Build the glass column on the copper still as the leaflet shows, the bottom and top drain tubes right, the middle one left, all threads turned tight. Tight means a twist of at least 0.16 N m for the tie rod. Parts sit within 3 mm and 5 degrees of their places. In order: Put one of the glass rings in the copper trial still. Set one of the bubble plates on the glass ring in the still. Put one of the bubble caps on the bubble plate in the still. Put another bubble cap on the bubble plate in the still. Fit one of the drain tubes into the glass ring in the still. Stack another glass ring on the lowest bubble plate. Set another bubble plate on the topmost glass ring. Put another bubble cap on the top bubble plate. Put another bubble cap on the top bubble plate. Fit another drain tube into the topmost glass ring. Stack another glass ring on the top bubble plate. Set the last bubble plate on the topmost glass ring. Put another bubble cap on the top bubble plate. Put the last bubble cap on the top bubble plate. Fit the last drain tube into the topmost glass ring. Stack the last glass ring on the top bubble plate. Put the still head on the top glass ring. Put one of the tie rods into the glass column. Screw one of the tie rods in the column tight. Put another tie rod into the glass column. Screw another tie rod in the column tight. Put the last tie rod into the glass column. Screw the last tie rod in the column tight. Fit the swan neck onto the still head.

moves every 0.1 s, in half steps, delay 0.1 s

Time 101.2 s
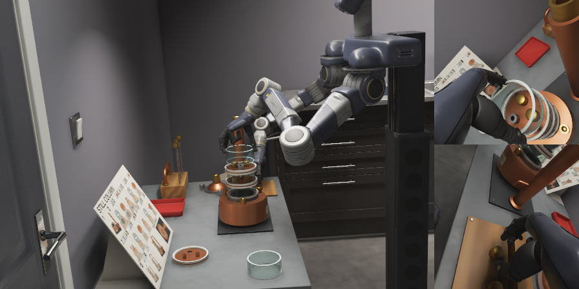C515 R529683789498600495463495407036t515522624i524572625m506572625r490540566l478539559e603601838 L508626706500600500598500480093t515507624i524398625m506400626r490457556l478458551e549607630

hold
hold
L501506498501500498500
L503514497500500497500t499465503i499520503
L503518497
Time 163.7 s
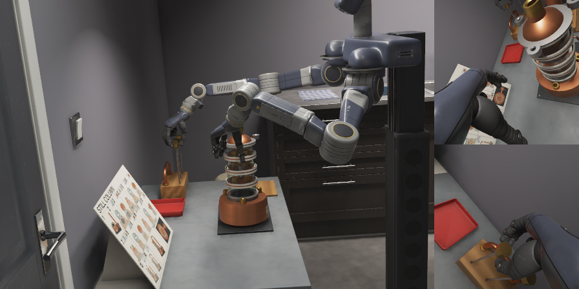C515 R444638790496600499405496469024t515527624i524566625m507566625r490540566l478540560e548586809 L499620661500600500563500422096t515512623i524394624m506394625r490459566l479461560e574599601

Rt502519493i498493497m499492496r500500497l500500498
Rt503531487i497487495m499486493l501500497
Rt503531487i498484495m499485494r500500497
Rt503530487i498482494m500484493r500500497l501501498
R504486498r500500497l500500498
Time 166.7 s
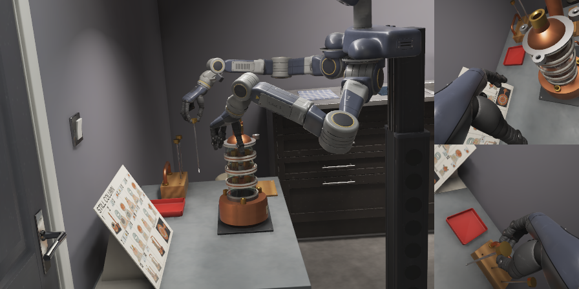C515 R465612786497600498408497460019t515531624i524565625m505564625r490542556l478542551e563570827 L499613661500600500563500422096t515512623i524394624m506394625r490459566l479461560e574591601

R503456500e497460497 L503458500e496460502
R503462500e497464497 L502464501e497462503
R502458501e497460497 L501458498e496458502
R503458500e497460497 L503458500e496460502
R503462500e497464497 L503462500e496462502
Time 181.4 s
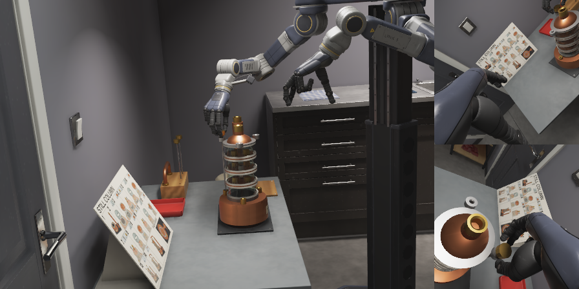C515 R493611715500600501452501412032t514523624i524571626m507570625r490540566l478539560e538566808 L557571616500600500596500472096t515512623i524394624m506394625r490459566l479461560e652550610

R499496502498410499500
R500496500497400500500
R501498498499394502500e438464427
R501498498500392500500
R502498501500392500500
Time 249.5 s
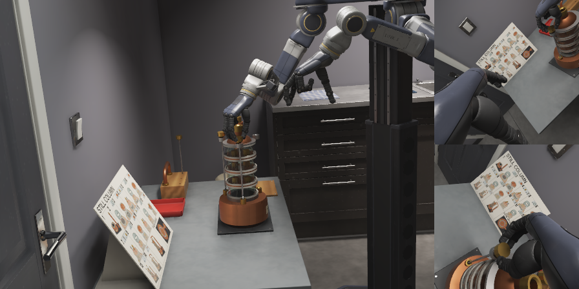C515 R508611689500600500408500461020t514529624i524564625m506563625r490543556l478542551e546587774 L557571616500600500596500472096t515512623i524394624m506394625r490459566l479461560e652550610

R501502498500610500500e479480404
R501500498499592502500t504515496i498492498m500494498
R503500500499550502500t501503500i500499500m501499500
R503500500500516500500t500499500i500501500m501501500
Rt501498500i500503500m500502500
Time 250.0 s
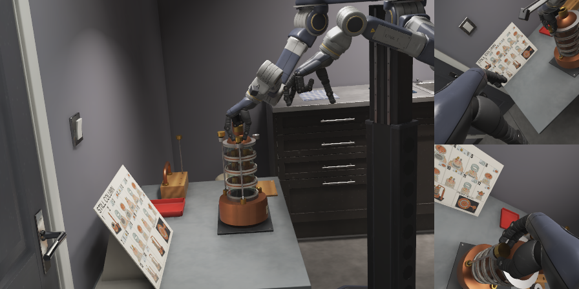C515 R508611688500600500405500533021t513529624i524565626m506564625r490543556l478542551e543584754 L557571615500600500596500472096t515512623i524394624m506394625r490459566l479461560e652550610

Rt501497499i500504499m500503499
Rt501496500i500504500m500505500r500499501l500499501
Ri500503500m500505500r500500503l500500503
Rr500499504l501498505
Rt501499500m500501500r500499503l500499503
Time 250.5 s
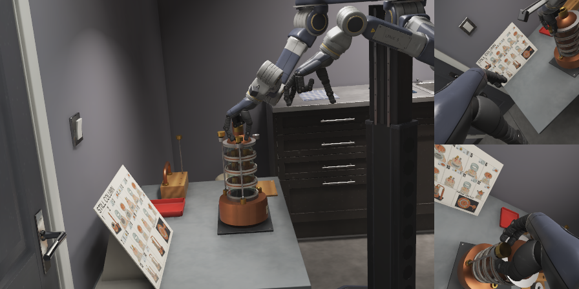C515 R508611688500600501406500534032t514524624i524570626m506570625r490542558l478541553e543584753 L557571615500600500596500472096t515512623i524394624m506394625r490459566l479461560e652550610

Rr500497504l501498504
Rr500498504l501499504
Rr500498503l501499503
Rr500500502l500500502
R500498503500482500500r500500502
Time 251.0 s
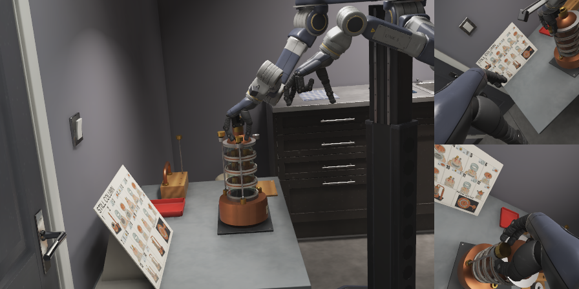C515 R508611688500600500406500534033t515523624i524570626m506571625r490539564l479539559e543584753 L557571616500600500596500472096t515512623i524394624m506394625r490459566l479461560e652550610

R499498504500440500500
R500498506498406499500r500501501e510518584
R502496507498394499500
R502496507497392500500e513506584
R500498503497392500500
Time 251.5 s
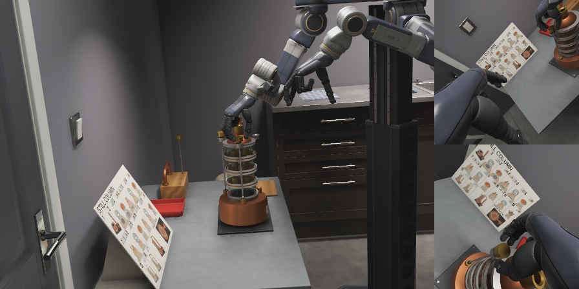C515 R508611688501600501407501463033t515523624i524570626m506571625r490540566l478539560e545588768 L557571616500600500596500472096t515512623i524394624m506394625r490459566l479461560e652550610

R499498502500392500500
R499500502500392500500e460460550
R499500502498392499500
R499500504498392499500
R499498504498392499500
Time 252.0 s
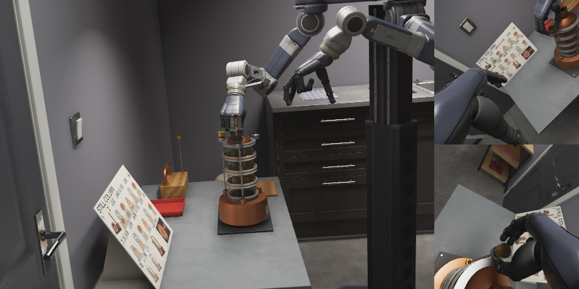C515 R508611689499600502485501401033t515523624i524570626m506571625r490540566l478539560e538580784 L557571616500600500596500472096t515512623i524394624m506394625r490459566l479461560e652550610

R499496502497392497500
R501496498498392496500
R501496498498392499500
R501496498500390500500t500505500i500494500m500495500
R503498500500392500500
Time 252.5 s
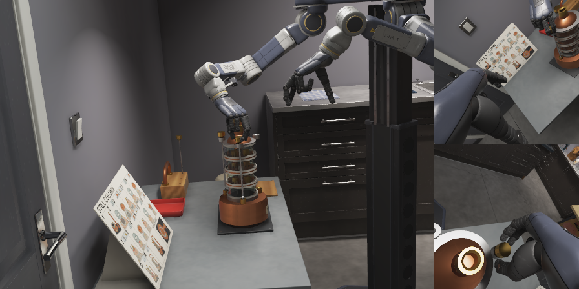C515 R507611689500600500578500437032t515523624i524570626m506571625r490540566l478539560e523565771 L557571616500600500596500472096t515512623i524394624m506394625r490459566l479461560e652550610

R503498500498410499500i499494500m500495500e482446406
R502500504500452500500t500504500i499499500m500495500
Rt500504499i499496499m500498499
R500502506t501517495i499489497m500493497r500500498l501500498
R500502506500518500500t502524491i498486495m500490495r500500497
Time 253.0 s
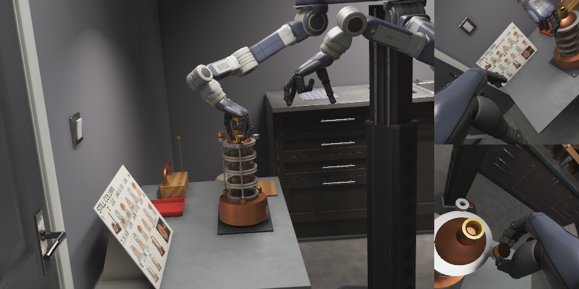C515 R507611688500600500599500485023t515528624i524566626m506565625r490540566l478539560e518555754 L557571615500600500596500472096t515512623i524394624m506394625r490459566l479461560e652550610

R500502506500560500500l501500497
R500502506500594500500t504525491i498486495m500488495r500500497e518548591
R500500506500606500500t505528489i498484495m499486494r500500497l501500497
R502500504500608500500t505531487i497483494m499485493
R502502504499610502500t506531487r500500497l500500498e551554579
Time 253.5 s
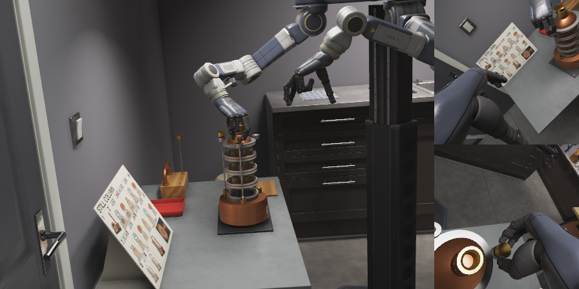C515 R507611689500600501565500424019t513530623i525564625m506565625r490540561l479539555e522565771 L557571616500600500596500472096t515512623i524394624m506394625r490459566l479461560e652550610

R502502504499610502500t506530488l500500498
R503502503500606500500t506529488m500486494r500501497l500500498
R503502503500604500500
R503500503500604500500t506528488l500501499
R503500500500604500500
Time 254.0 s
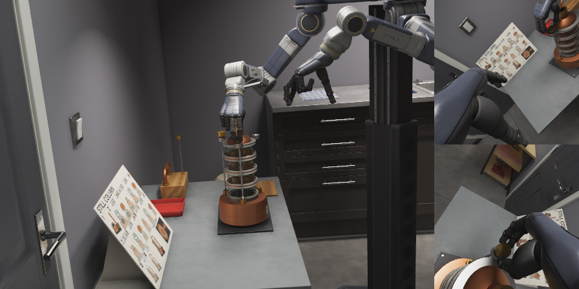C515 R508611689501600500478500402019t514530623i524565625m505564624r490541558l479539553e537579785 L557571616500600500596500472096t515512623i524394624m506394625r490459566l479461560e652550610

R503500500502606501500t505527489r499501499l500501499
R502500501502608501500
R502500501502608501500e496506424
R502500501502610501500t505528489m500487495r500501499l500501499
R500500500502610501500
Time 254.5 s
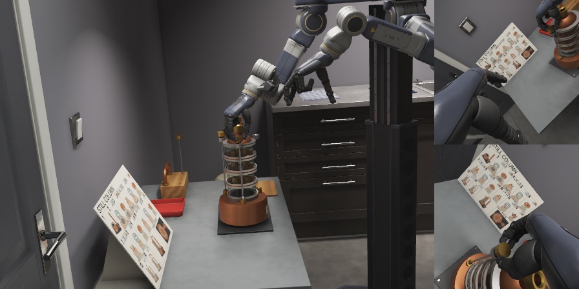C515 R508611688501600500403501477019t514530623i524564625m505564624r490542557l478541552e545587771 L557571616500600500596500472096t515512623i524394624m506394625r490459566l479461560e652550610

R500500500502598501500t503520493i498488496m500491496e482478406
R502498501502558501500t501506498i500497499m500498499l500499500
R500498503502520501500t500499500i500501500m500501500r500499501l500499501
Rt501498500i500502500m500502500
Rt501497500i500504500m500503500
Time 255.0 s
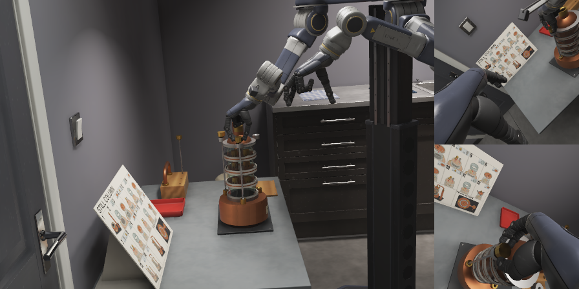C515 R508611688500600500406500534022t514528623i524565625m505565625r490542556l478541551e542584754 L557572615500600500596500472096t515512623i524394624m506394625r490459566l479461560e652550610

Rt501497500i500504500m500504500
R502500501m500502500
Rt500498500m501501500r500499502l501500502
Rm501501500r500500504
Rt500499501r500499503l501499505
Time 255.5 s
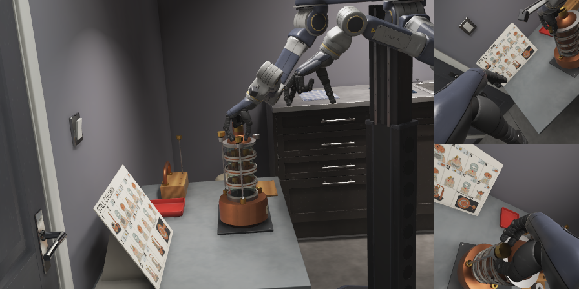C515 R508611688500600500406500534030t514524624i524570625m505569625r490541558l478540553e542584753 L557571615500600500596500472096t515512623i524394624m506394625r490459566l479461560e652550610

Rr500500506
Rm501501501l500500503
Rr500500504l500500502
Rr500500502l500500502
hold
R500498503500470500500
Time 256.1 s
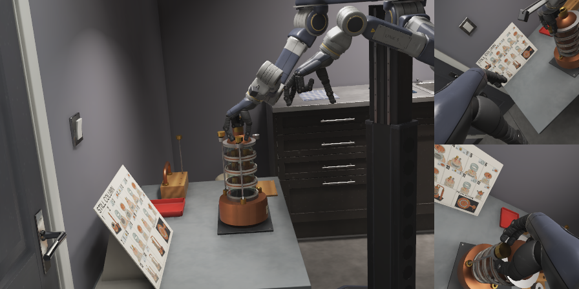C515 R508611688500600500406500534032t514523625i524570625m507570626r490540565l478540558e542584753 L557571616500600500596500472096t515512623i524394624m506394625r490459566l479461560e652550610

R500496503498426499500
R500496506498400499500e511516590
R501496508499392502500
R500496506499392502500e509500583
R500498503500392500500
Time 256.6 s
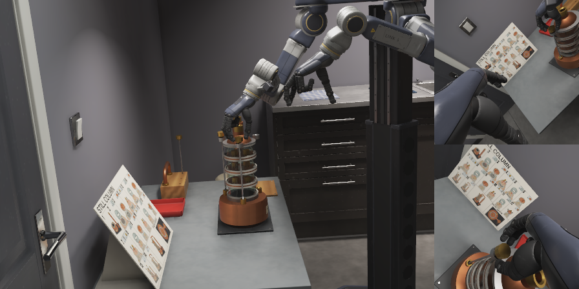C515 R508611688500600500406500467032t514523625i524570625m507570626r490540566l478540559e544587771 L557571616500600500596500472096t515512623i524394624m506394625r490459566l479461560e652550610

R500500503498394499500
R499500502498396499500
R499498502498396499500
R500498503498396499500
R499498504498396499500
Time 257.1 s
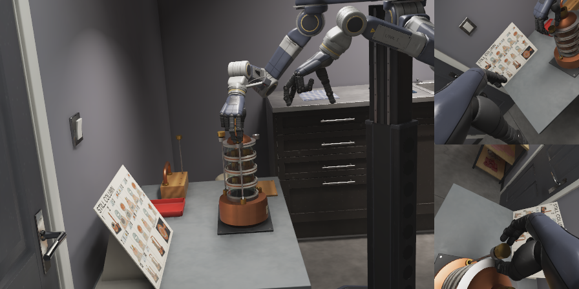C515 R508611688500600501479501402032t514523625i524570625m507570626r490540566l478540559e537579784 L557571616500600500596500472096t515512623i524394624m506394625r490459566l479461560e652550610

R499496502498394499500
R500496500498392499500e440442434
R501496498498392499500
R503498500498392499500t501506500i500495500m500494500
R503500500500392500500
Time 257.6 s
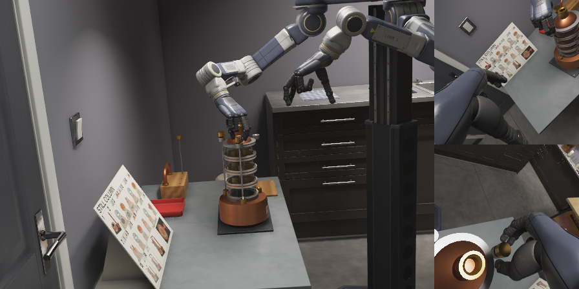C515 R507611689500600500573501431032t514523625i524570625m507570626r490540566l478540559e522564771 L557571616500600500596500472096t515512623i524394624m506394625r490459566l479461560e652550610

R502500501500414500500t500506500i500495500m500494500e485448406
R500498503500458500500t500504499m500497499
R500500506t501518494i499492497m499492496r500500498l501500499
R500502506500498500500t503529489i498486495m499487494r500500497l501500497
R500500506500520500500t503532486i497484494m499485493
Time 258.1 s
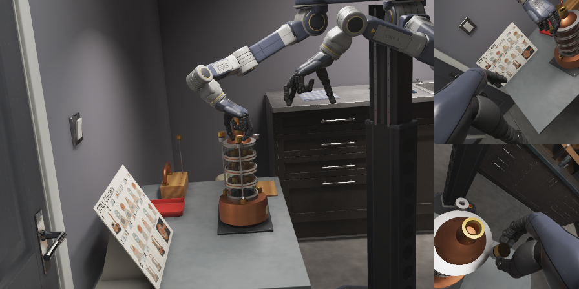C515 R507611688500600500599500485023t515528625i524566626m507565626r490540566l478540559e518555754 L557572615500600500596500472096t515512623i524394624m506394625r490459566l479461560e652550610

R500500506502564501500t504533486i497483494m499484493r500500497
R503500505500598500500r500500497l500500498e518550596
R503500505500608500500m500484493l500500498
R503500505500608500500t505531487r500500497l500501498
R502502504500610500500t505529488i498484495m501485494l500501498e549552578
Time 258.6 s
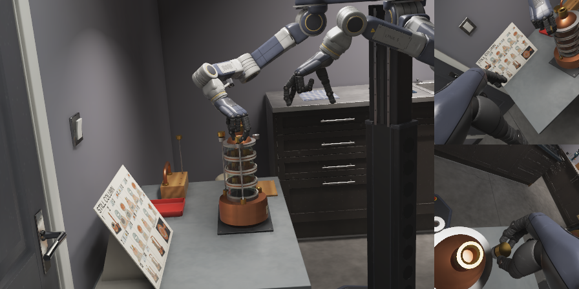C515 R507611689500600501571500429019t514531624i524565625m505564625r490540561l479540555e522564772 L557571616500600500596500472096t515512623i524394624m506394625r490459566l479461560e653550610

R505502504500608500500t505527489i498485495m500486494r500501497l500501498
R505500504500602500500t505526490i498486496l500501498
R506500502500600500500t505524491i497487496m499487495l500501498
R504500501499602502500r500501499
R504500501499604502500t504523492m499488495
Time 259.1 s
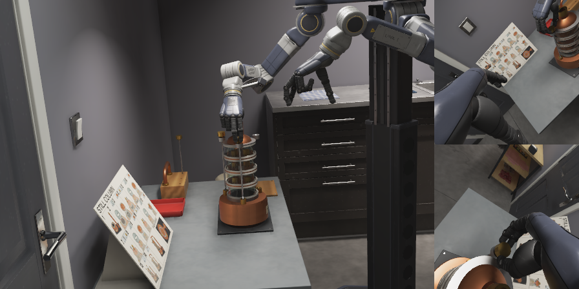C515 R507611689501600500478501402020t514530624i524565625m506565625r490541557l478541552e536578786 L557571616500600500596500472096t515512623i524394624m506394625r490459566l479461560e652550610

R503500500502606501500i498487496r499501499
R503500500502608501500t503522492r499501499e511522431
R501500498502610501500
R501500498500610500500e486494408
R500500500500608500500t504525491i498486496
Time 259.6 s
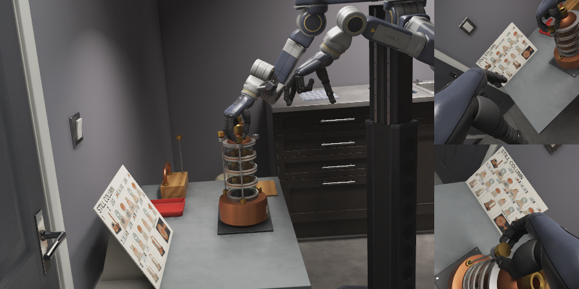C515 R508611689501600500405501467020t514530624i523565625m505564625r490542556l478542551e544587771 L557571616500600500596500472096t515512623i524394624m506394625r490459566l479461560e652550610

R500500500502598501500t503519494i499490497m500491497
R502498501502558501500t501506498i500497499m500498499
R502498501502520501500t500499500i500501500m500501500
Rt501498500i500503500m500502500
Rt501497500i499504500m500503500
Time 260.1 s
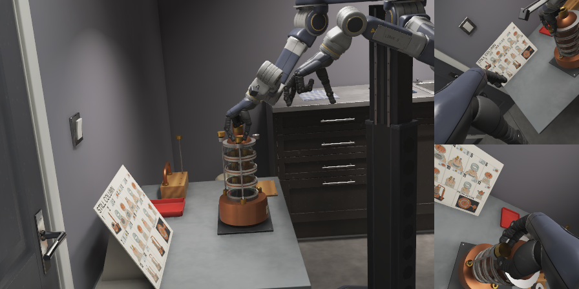C515 R508611688500600500406500533021t513529624i524565625m505565625r490542556l478542551e542584754 L557572615500600500596500472096t515512623i524394624m506394625r490459566l479461560e652550610

Rt501497500i500504500m500504500
Rt500497500i500502500
Rt500497500r500500503l500499503
Rt501498500m501501500r500499504
Rr501497504l501498506
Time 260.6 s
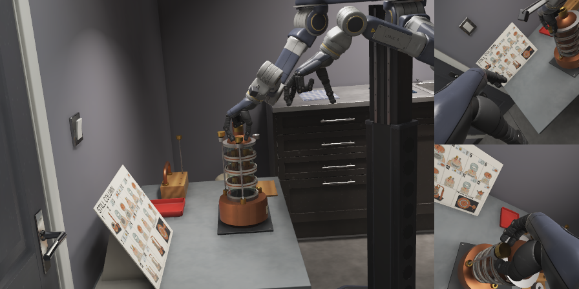C515 R508611688500600500406500534031t514524624i524570625m505569625r490542557l478541552e542584754 L557571615500600500596500472096t515512623i524394624m506394625r490459566l479461560e652550610

Ri500501500r500499505l500499503
Rr500499505l500500503
Rl500500502
hold
Rr500500502
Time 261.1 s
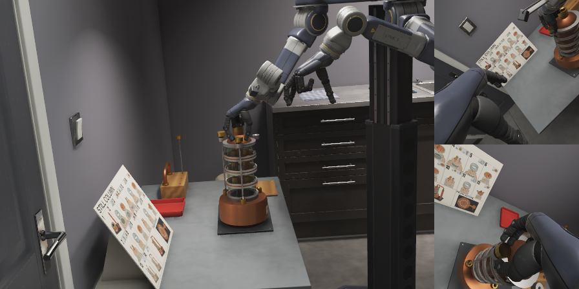C515 R508611688500600500406500534032t515523624i524571625m506570625r490540565l478540558e542584754 L557571616500600500596500472096t515512623i524394624m506394625r490459566l479461560e652550610

R500498503500470500500l501500501e495502527
R500498503500426500500
R500496506498400499500e511516590
R502496507498392499500l500499501
R500496506499392502500e506498586
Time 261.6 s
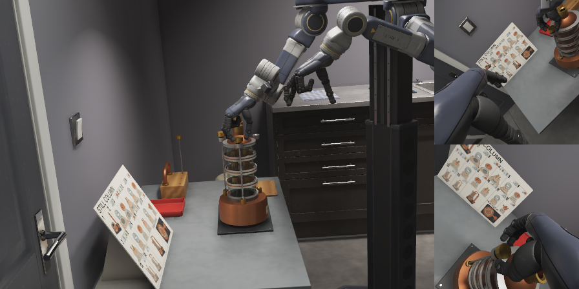C515 R508611688501600500403501477032t515523624i524571625m506570625r490540566l479540559e543586766 L557571615500600500596500472096t515512623i524394624m506394625r490459566l479461560e652550610

R500498503499392502500
R499498502498394499500
R499500502498396499500
R499500504498396499500
R499500504498396499500
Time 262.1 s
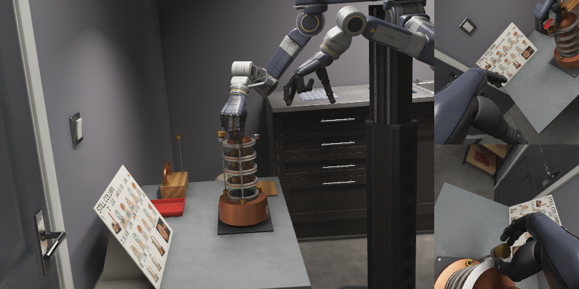C515 R508611688500600501469501405032t515523624i524571625m506570625r490540566l478539560e539581784 L557571616500600500596500472096t515512623i524394624m506394625r490459566l479461560e652550610

R499496502498396499500
R500496500498394499500
R500496500498392499500t500504500i500495500m500495500
R501498498498392499500e450442414
R501498498498414499500i500495500m500495500
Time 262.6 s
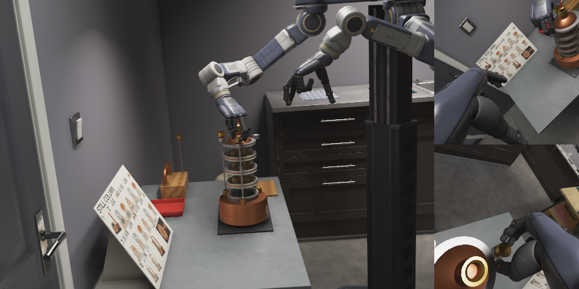C515 R507611689500600500565501424028t515525624i524568625m506568625r490540566l478539560e524567776 L557571616500600500596500472096t515512623i524394624m506394625r490459566l479461560e652550610

R500498503498456499500t500503500i500495500m500501500
R500500506500488500500t500503500i500500499
R502500507i500497499m500497499
R502500504500522500500t502516495i499491497m500489496r500500498l501501498
R502502504500566500500t503528490i498484496m499484494r500500497
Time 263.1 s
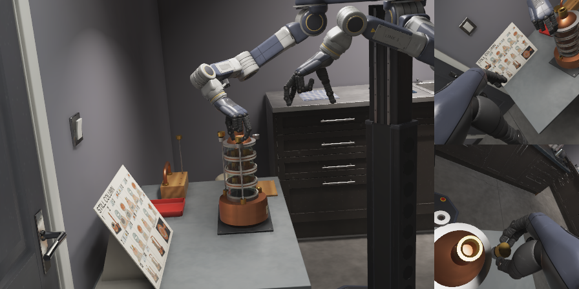C515 R507611688500600500583500445023t514528624i524566625m506566625r490540566l478539560e520561766 L557571616500600500596500472096t515512623i524394624m506394625r490459566l479461560e653550610

R502502504502598501500t504525491i498487496m499487495l501501497e536544582
R503502505502606501500r500500497
R502502504500606500500t505528489i497486495m500486494r500500497l500500498
R503502503500604500500t505530487i497484494m500484493r500500497l500500498
R503502503499600502500r500500497l500500498
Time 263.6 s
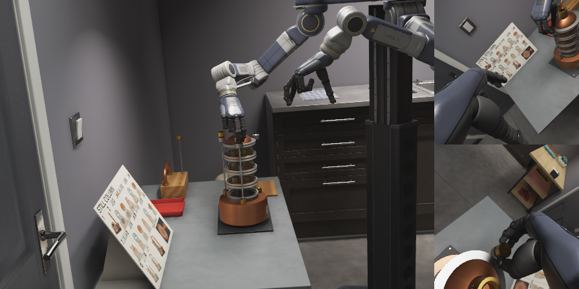C515 R508612689501600501507501400020t514530624i524564625m506564625r490540562l479540556e530572784 L557571616500600500596500472096t515512623i524394624m506394625r490459566l479461560e652550610

R503500503499598502500t505529488r500500497l500501498
R503500503500600500500m499485494l500501498
R503500500500604500500r500501497l500501498
R503500500502608501500t505528489i498485495l500501498e515524432
R502500501502610501500t505527489m500486494l500501498
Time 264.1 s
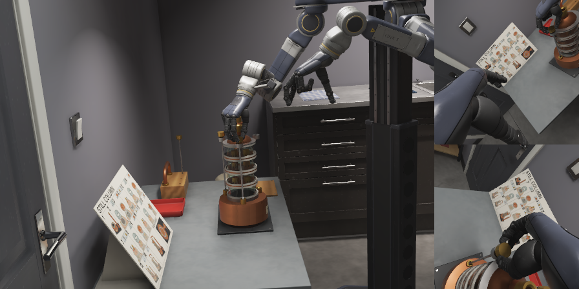C515 R508612688501600499421500438019t514530624i524564625m505564625r490540558l478541552e543584781 L557571616500600500596500472096t515512623i524394624m506394625r490459566l479461560e652550610

R500500500502610501500m501487494r500501499e486498408
R500500500502608501500t504526490i497486496m501488495
R500500500502602501500t503520493i498490497m500491496
R503498500500564500500t501507498i499497499m499497499
Rt501500500i500501500m499501500r500499500
